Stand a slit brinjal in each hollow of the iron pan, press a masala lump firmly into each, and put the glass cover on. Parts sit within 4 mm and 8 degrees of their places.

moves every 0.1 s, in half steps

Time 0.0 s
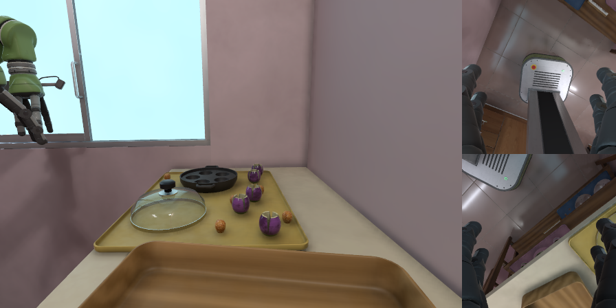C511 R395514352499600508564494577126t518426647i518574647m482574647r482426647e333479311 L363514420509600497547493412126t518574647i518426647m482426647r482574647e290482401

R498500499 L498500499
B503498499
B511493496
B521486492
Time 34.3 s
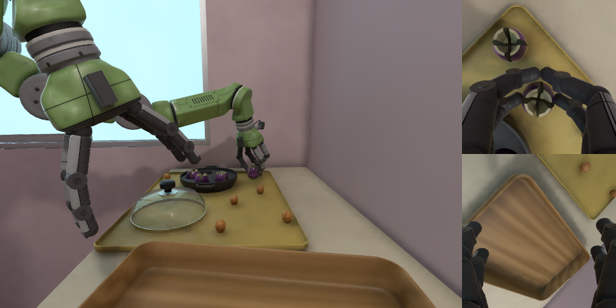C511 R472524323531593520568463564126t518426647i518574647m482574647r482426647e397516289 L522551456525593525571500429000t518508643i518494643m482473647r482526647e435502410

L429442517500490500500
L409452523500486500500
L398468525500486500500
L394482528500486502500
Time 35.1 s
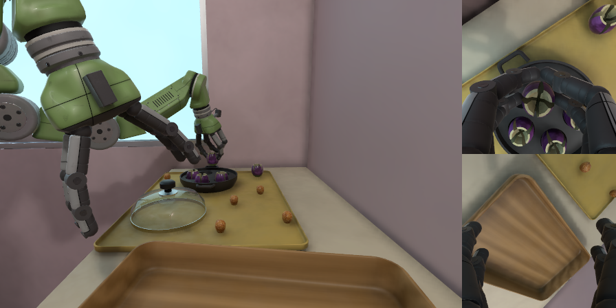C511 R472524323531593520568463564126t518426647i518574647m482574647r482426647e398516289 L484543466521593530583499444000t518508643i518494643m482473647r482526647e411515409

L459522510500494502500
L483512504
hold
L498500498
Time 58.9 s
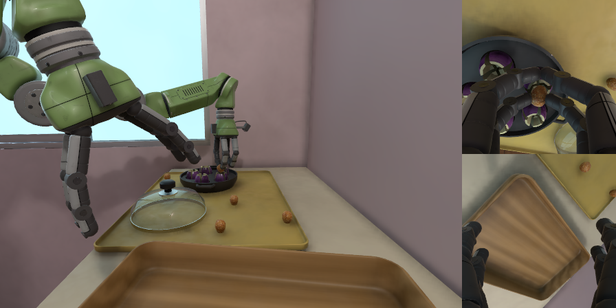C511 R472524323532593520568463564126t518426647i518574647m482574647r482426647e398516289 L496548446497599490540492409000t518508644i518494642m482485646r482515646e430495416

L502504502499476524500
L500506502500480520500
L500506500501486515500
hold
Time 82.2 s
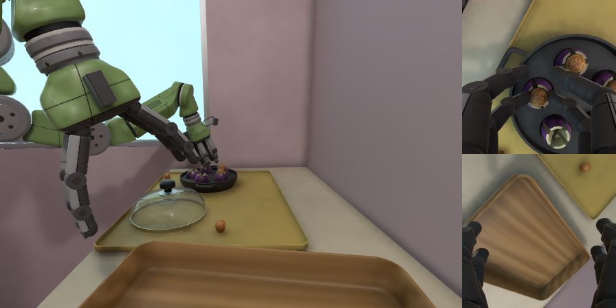C511 R472524323531593520568463564126t518426647i518574647m482574647r482426647e398516289 L480549467531594516547500412022t518519646i518481647m482481647r482519647e404518411

L498484500i500499500
L498478500t500497500i500503500m500503500r500497500
L498480500t500495500i500505500m500506500r500494500
L498484500i500505500
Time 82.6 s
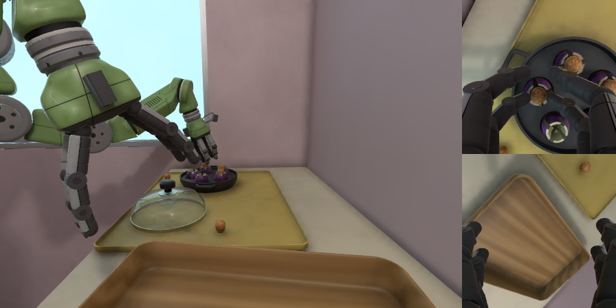C511 R472524323531593520568463564126t518426647i518574647m482574647r482426647e398516289 L480546467531594516547500412018t518517646i518483647m482482647r482518647e405517411

L498490498t500495500i500505500m500506500r500494500
L498494498t500495500i500505500m500506500r500494500
Lt500495500i500505500m500506500r500494500
Lt500495500i500505500m500506500r500494500
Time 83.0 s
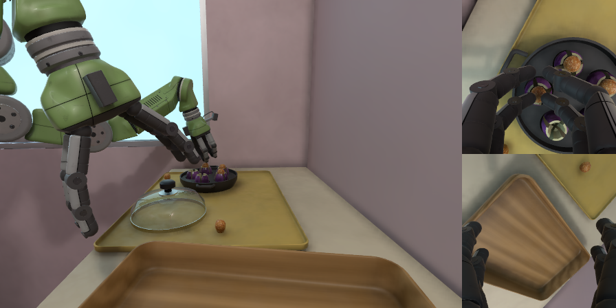C511 R472524323531593520568463564126t518426647i518574647m482574647r482426647e398516289 L480545467531594516547500412005t518510646i518489647m482490647r482510647e405516412

Lt500495500i500505500m500506500r500494500
Lt500495500i500505500m500505500
L498504500t500497499i500505498m500506498r500494498
L498510500t500488493i500519490m500520489r500480489
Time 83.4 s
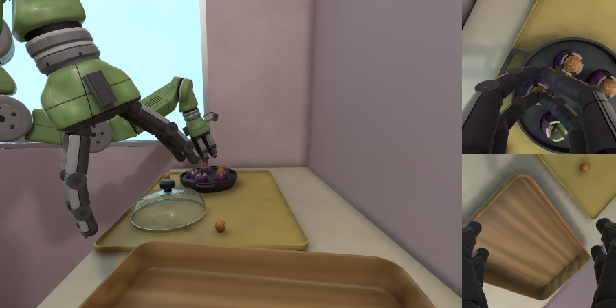C511 R472524323531593520568463564126t518426647i518574647m482574647r482426647e398516289 L480546467531594516547500412000t518506646i518493647m482494647r482506647e405517412

L498514498t500484492i500524487m500525486r500475486
L498522498t500491496i500513494m500515493r500485493
L498530500t500498500i500504499m500506498r500494498
L498536500t500499499m500505498
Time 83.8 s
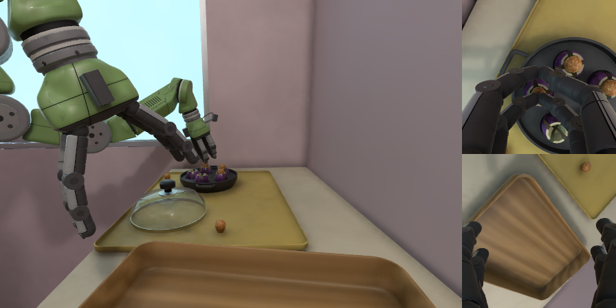C511 R471524323532593520568463563126t518426647i518574647m482574647r482426647e398516289 L480546467532593517547500412000t518506647i518494647m482494646r482506646e405517411

L498536500i500504498r500495498
Lm500505498
L498536500m500505499
Lm500504499r500496499
L498532500t500498499i500503498
L498518500t500503499i500498499m500498500r500502500
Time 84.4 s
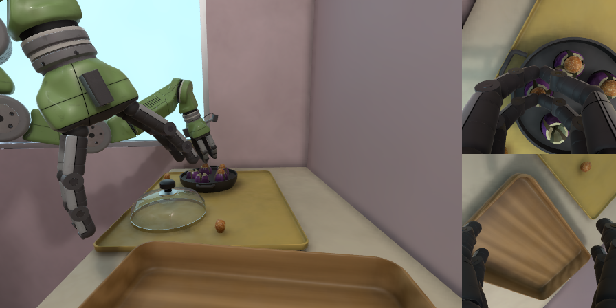C511 R471524323532593520568463563126t518426647i518574647m482574647r482426647e398516289 L480546467532593517547500412000t518507646i518493646m482494645r482506645e405517412

L497498495t500511500i500489500m500488501r500513501
L500472480498504500500t500516501i500483501m500481502r500519502
L505448458500506498500t500514501r500517501
L510454426500508498500t500507500r500509500
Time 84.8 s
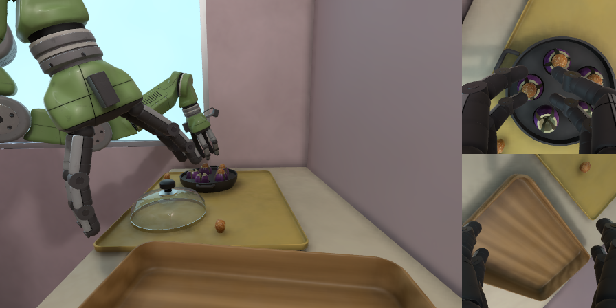C511 R472524324531593520568463564126t518426647i518574647m482574647r482426647e398516289 L481540461532593515544500410028t518523647i518478647m482477647r482523647e405515410

L513480403500512500500t500502500i500497500m500497500r500503500
L515498393500514502500
L517508395500512502500m500501500
L519512396500512502500r500499500
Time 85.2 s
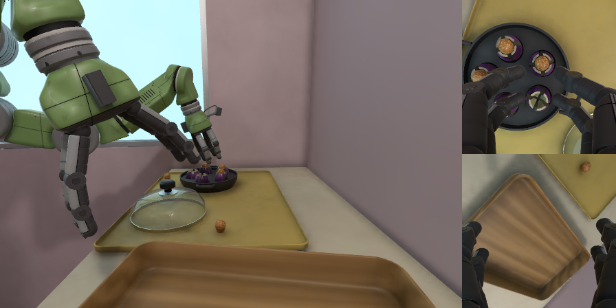C511 R472524323531593520568463564126t518426647i518574647m482574647r482426647e398516289 L484540439532594513536500407030t518523647i518477647m482476647r482524647e404517401

L518512398500514502500
L516512397498514500500m500501500
L515514395498512500500t500499500i500501500m500501500r500499500
L515516395498512502500
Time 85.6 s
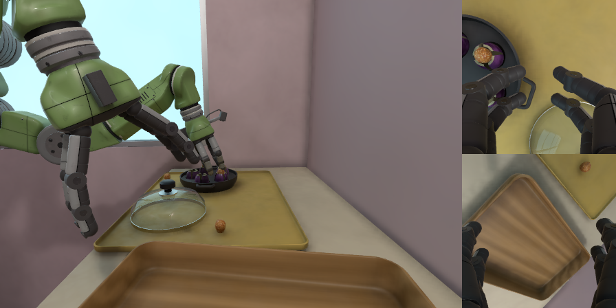C511 R472524323531593520568463564126t518426647i518574647m482574647r482426647e398516289 L488543417533594510527501404030t518523647i518477647m482477647r482523647e402520393

L516516397498514502500
L518514398498514500500
L516514397500512500500
L516514397500512500500
